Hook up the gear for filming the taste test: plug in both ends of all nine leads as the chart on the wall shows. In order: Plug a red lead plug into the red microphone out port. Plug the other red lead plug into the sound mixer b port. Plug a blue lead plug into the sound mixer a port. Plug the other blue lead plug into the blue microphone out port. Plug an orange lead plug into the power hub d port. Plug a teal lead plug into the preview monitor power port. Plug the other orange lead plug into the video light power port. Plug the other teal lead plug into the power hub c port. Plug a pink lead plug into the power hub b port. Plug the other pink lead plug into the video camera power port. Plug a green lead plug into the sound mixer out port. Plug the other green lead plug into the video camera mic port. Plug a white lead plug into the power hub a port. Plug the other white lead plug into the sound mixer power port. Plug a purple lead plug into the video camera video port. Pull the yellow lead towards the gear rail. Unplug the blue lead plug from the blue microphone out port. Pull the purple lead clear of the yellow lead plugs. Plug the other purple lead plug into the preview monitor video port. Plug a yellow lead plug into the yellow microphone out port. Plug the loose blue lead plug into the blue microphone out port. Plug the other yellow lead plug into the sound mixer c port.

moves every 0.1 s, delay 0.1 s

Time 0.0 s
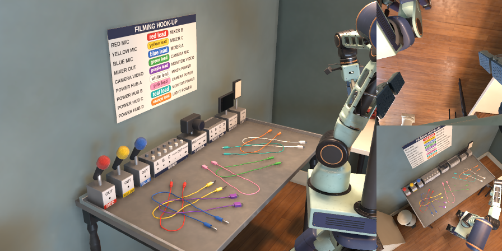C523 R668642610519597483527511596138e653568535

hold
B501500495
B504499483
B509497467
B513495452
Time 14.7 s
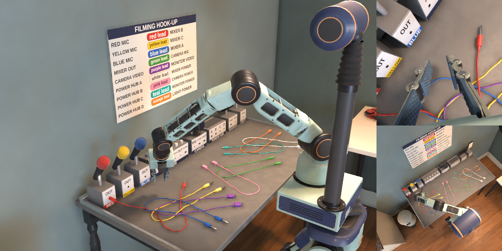C523 R471705595495586551600502508032e545595543

R540509526499522499500
R535513523499520499500
R524515516500513500500
R512514508500507500500
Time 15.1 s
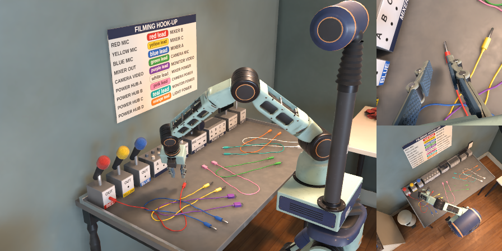C523 R488710606511587549597501477032e544596546

R504508502
R501503501
hold
hold
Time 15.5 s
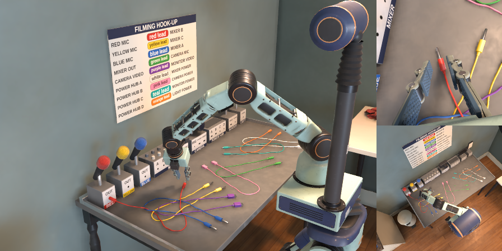C523 R489713607512587548596501473032e543597546

R500504501500498500500
R501509501500497500500
R502518502500497500500
R501523502500497500500
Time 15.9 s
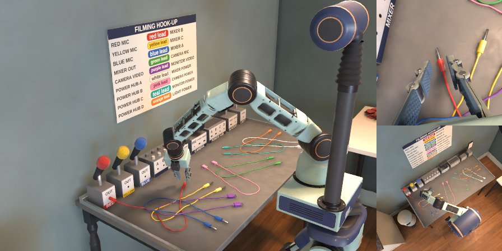C523 R490716607511587549597501476032e542598546

R501521501
R501514500500499500500
R500507500
hold
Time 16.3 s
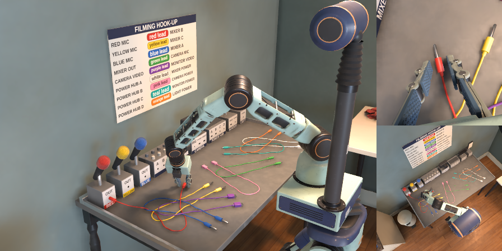C523 R490723608510587549598501479032e539602546

R500503500
hold
R500502500
R500498500
R500494500
R499494499
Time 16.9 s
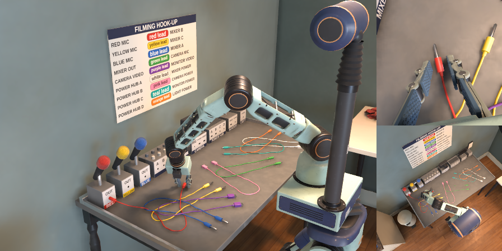C523 R490723608510587549598501479032e540601546

R499498498
R499504498
R500506499
R500505500
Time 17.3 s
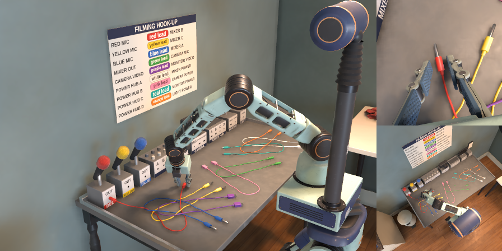C523 R490723607510587549598501479032e539602545

hold
hold
R500501500500500500468
hold
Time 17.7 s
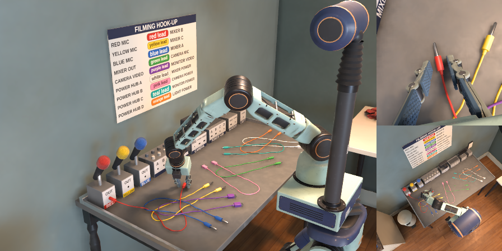C523 R490723607510587549598501479032e539602545

hold
hold
hold
hold
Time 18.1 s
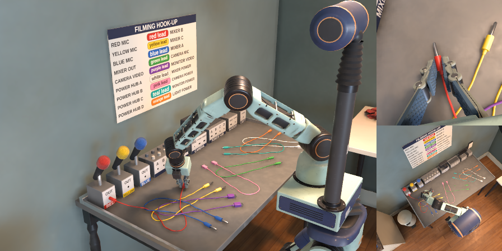C523 R490723607510587549598501479013e539602545

R500496500
R500488500
R499476503500496500500
R498464507501490500500
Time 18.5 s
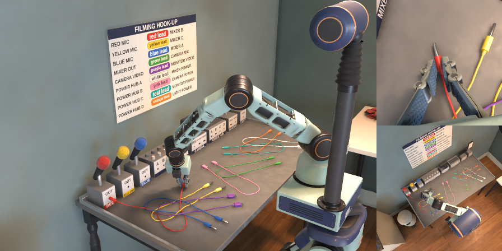C523 R490720607509587549598501479013e542598545

R496462513501482500500
R495470519501473499500e525470516
R493482524501467499500
R492492526501464500500
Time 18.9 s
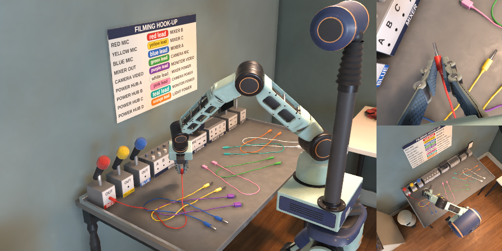C523 R488706614493586551599501512013e552586551

R492500526501463501500
R492507526501463501500
R491515526501467501500
R489523524500473501500
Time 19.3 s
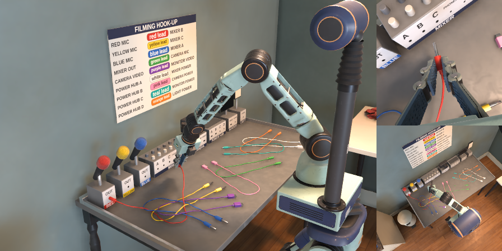C523 R484707625467585542579500562013e556583566

R488524520500481501500
R488518515500490501500
R491510508
R496504504500499500500
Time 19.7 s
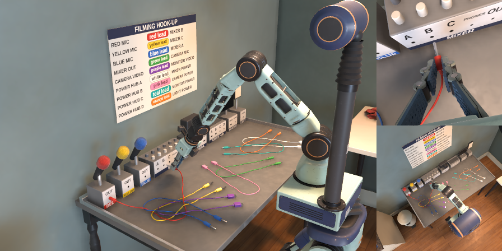C523 R479715633457584533562500579013e554588578

R500501501
hold
hold
hold
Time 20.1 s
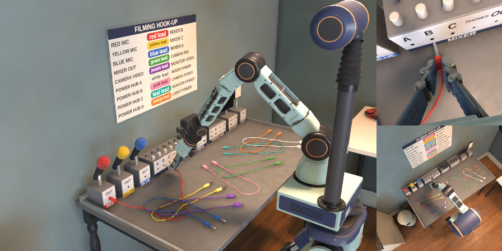C523 R479716633457584533561500579013e554589579

hold
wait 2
R499500500
R497499501
R496498502500499500500
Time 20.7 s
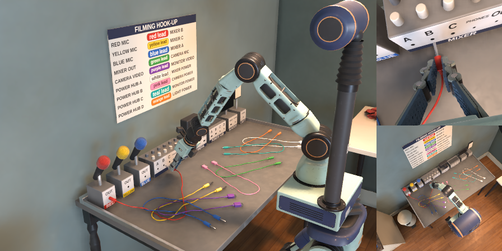C523 R478715633457584533561500579013e554589579

R496499502
R495499503
R495500503
R496500503
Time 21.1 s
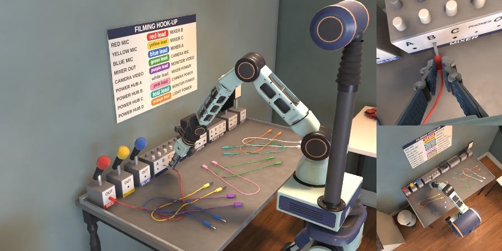C523 R477715634457584533561500579013e554589582

R496500503
R495500504
R495500504
R495500504
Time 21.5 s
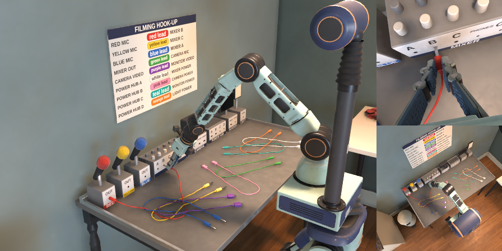C523 R475715636457584532561500580012e554590584

R494500505500500501500
R493499506
R493500506
R493500505
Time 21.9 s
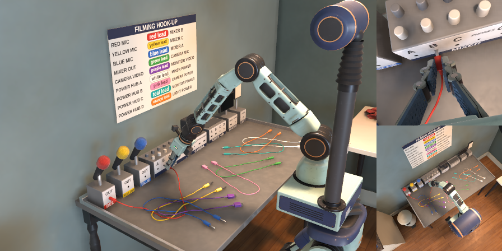C523 R474715637457584532561500580012e555591586

R492500506
R491500507
R489500508
R488500509
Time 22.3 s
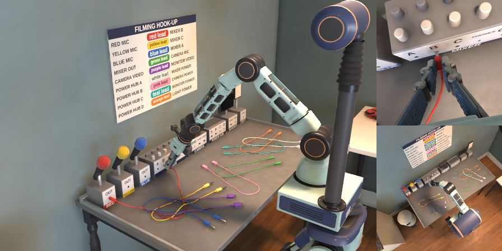C523 R473715637458585532561500579013e555592589

R487500510
R491500507
R490500507
R489499508
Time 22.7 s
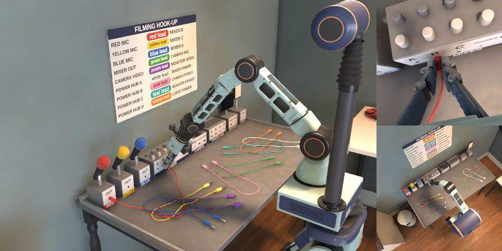C523 R471715639458585532561500579013e555593590

R491500507
R493500506
R495500504
R497500503
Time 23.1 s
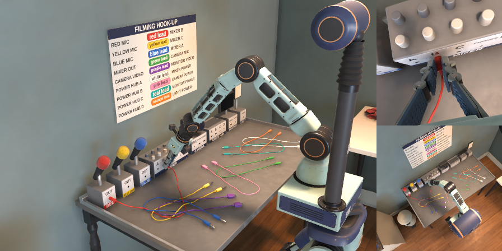C523 R471715639458585532561501580013e555593590

R499500501
R500500500
hold
hold
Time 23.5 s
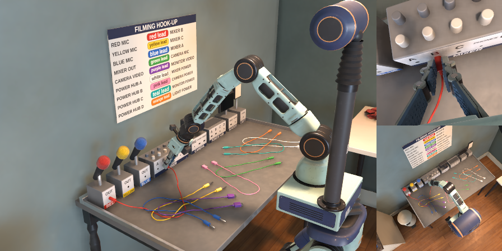C523 R471715639457584532561501580013e554592588

R500500501500500500519
hold
hold
hold
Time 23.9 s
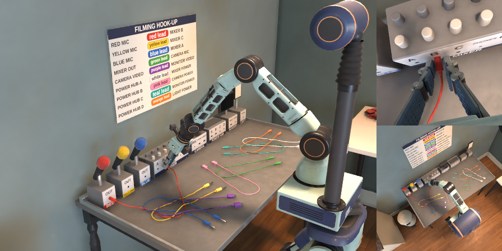C523 R471715639457584532561501580031e554593588

R500500499
hold
R501498499
R503492498500499500500
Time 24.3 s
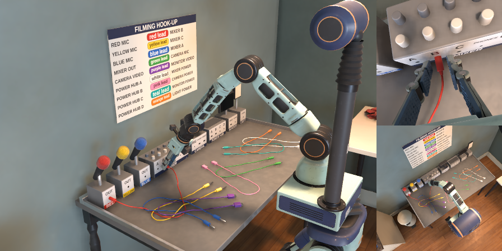C523 R471715639457584532561501580032e554592588

R507485493500495500500
R513480484500487498500
R517481477500479496500
R519486473501473495500
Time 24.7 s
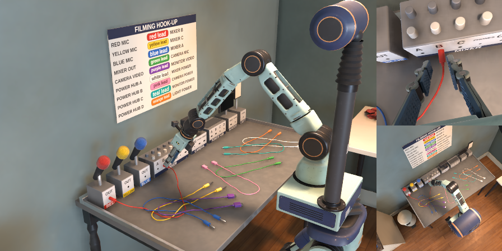C523 R476707632454585525546498589032e566586593

R518491471502469494500
R517494469503467493500e540506539
R517496469504467492500
R518498469504467493500
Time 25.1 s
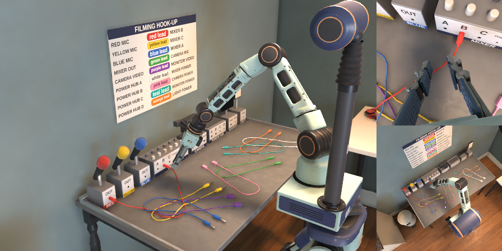C523 R484704620456589509500490599032e582586607

R517498468504467494500
R518500469505467496500
R518500468505467497500
R518500468504467498500
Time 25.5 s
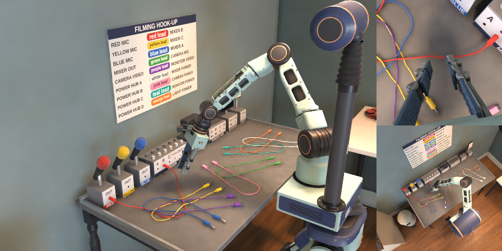C523 R492704606461592496453483587032e590589614

R518500469503467498500e516518524
R518501470501467499500
R518501470499467500500
R517500469498467499500
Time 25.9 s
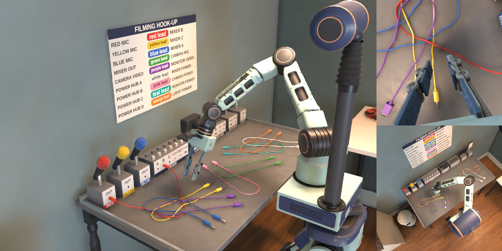C523 R500704593468593482417482553032e597597624

R517501469497467499500
R516502470496467498500
R516502471496467497500
R515502470495467496500
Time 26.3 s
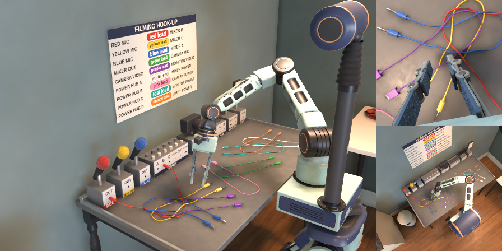C523 R507704580484593466401486508032e595610633

R516503469495466495500
R515504470495467493500e465529502
R515505469496467493500e459527496
R515507469497468493500e456522490
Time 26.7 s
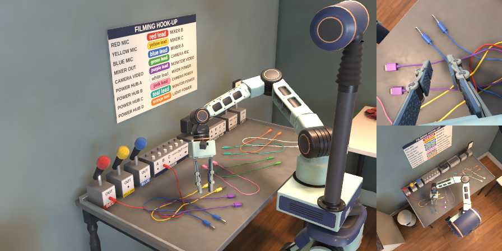C523 R513706567512590458409493459032e581622634

R515509469498469493500e454518484
R514512471499471494500e456516481
R511513476500476496500e464513481
R508513485501485498500
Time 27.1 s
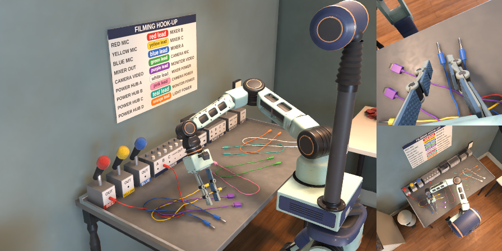C523 R519711554536587467434499425032e563629626

R504510493500492500500
R502505497
hold
hold
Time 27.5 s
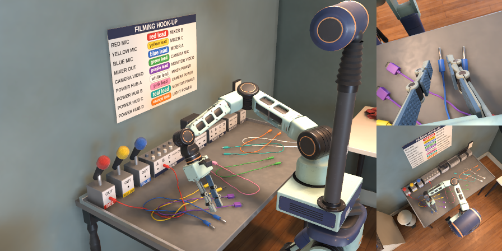C523 R520714552539587470439500421032e560631625

hold
R499503500500503500500
R499508500500505500500
R500517500500506500500
R500523500500506500500
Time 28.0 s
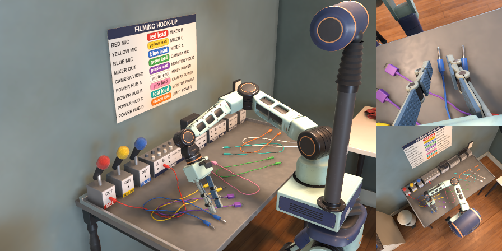C523 R520716552537587468435500424032e561632626

R500522499500504500500
R500515499
R500508500
hold
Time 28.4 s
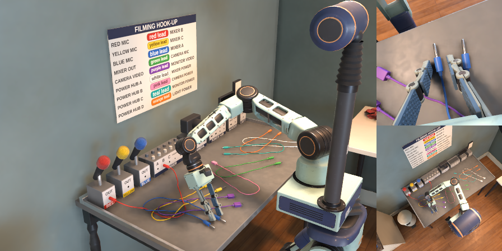C523 R520723552536587466432500427032e560635626

hold
R499502501500500500490
R498501501500500500490
R498501500500500500490
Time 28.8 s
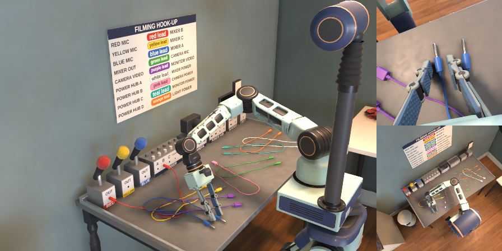C523 R520723552536587466432500427022e560635626

R499500500500500500490
R500500500501500500479
R500499500
R500492501500501501500e504499503
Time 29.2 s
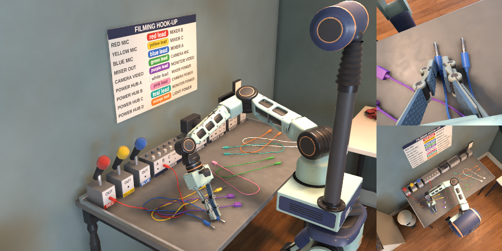C523 R519723552536587467432501427013e559635626

R498484503499504501500
R495475509500511500500
R491469515500519500500
R488471522500527500500
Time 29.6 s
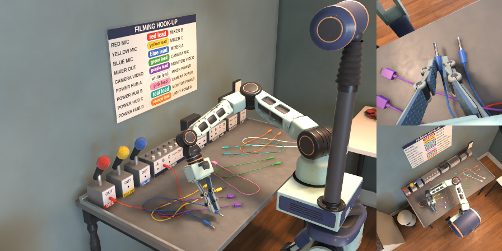C523 R517714556530587461421500439013e567629629

R486476527499532500500
R485483528499534499500e539487514
R484487528499535500500
R483491529500535500500
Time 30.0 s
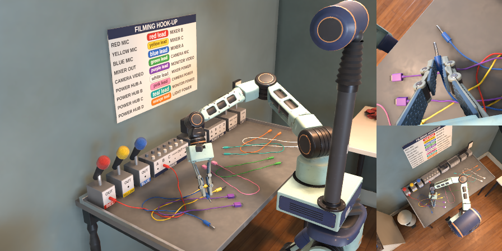C523 R511705568507587451401499485013e584622635

R483494530500535500500
R482496530500535500500
R483497529500535500500
R483498530500535500500e521477493
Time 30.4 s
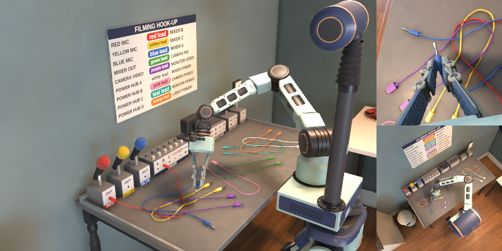C523 R504703581481587454407500537013e596613634

R482498529500535501500e516475489
R482499529500535500500e508470483
R482499529501535500500e500464476
R481500528501535500500
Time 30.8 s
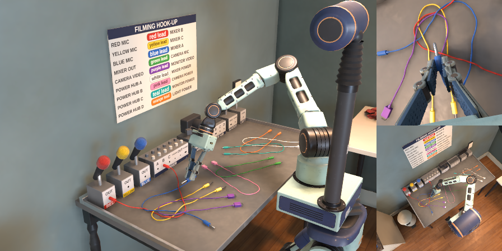C523 R496703593460586469438499579013e600601628

R481501528501535500500
R482502528500536500500
R482503527501535500500
R483505526501533499500
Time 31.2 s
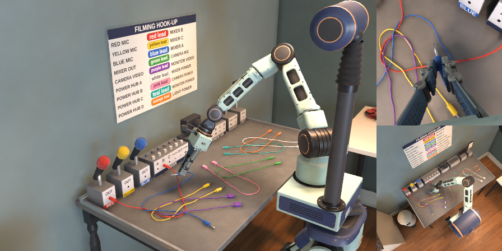C523 R488704605449586493486500599013e589586610

R484505523501530499500
R485507522501529500500e458488449
R486509520502527500500e457496450
R486511520502526499500e457503452
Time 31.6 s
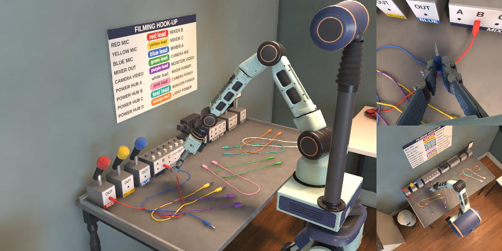C523 R482707615451586514528501596013e571581591

R483514521502526499500e455511456
R481517523502525500500e455519462
R482517520502518500500e464520474
R487513513501510500500e477516488
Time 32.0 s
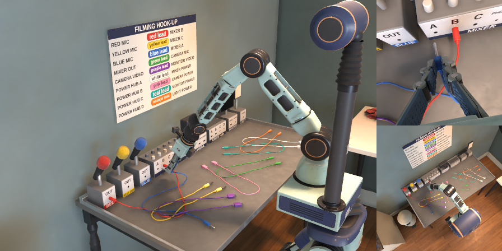C523 R474713624458586530559501581013e555587578

R494507507e488509495
Re495504497
hold
hold
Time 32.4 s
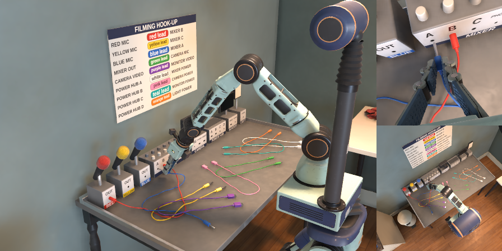C523 R472715625459586532561500579013e552590576

R500501500
hold
hold
R500501500
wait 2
